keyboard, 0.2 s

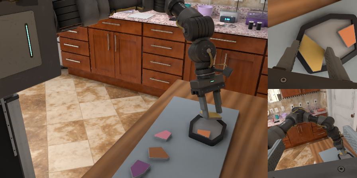R -156 76 673, 70 7 71, 72 -7 -69, 110. L 267 511 817, 20 91 -35, -87 0 -50, 49. Camera 570, 0 46 89, 100 0 0

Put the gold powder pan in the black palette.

L> f6 x4
